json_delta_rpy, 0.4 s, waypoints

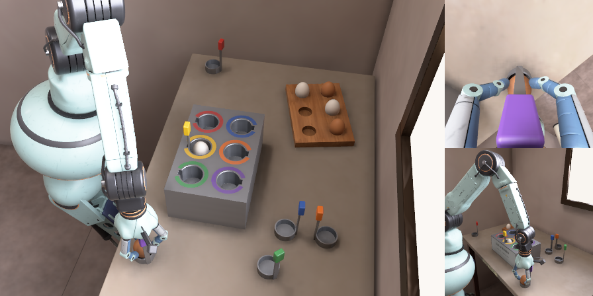R 186 -366 41, 0 1 -100, -100 -10 0, 36, tips 0 -26 146, 24 14 146, -21 12 146. Base. Camera 446 -960 1088, -7 66 -75, 99 10 -1

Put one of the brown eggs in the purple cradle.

{"arm": {"position": {"x": -0.1, "y": 0.1, "z": 0.8}, "grip": 0.30, "thumb": {"thumb_x": 0.0, "thumb_y": -3.1, "thumb_z": 0.0}, "index": {"index_x": 1.3, "index_y": 1.0, "index_z": 0.1}, "middle": {"middle_x": -5.1, "middle_y": 2.9, "middle_z": 0.1}}, "base": {"forward": -0.1, "left": -0.1, "turn_left": 0.0}}
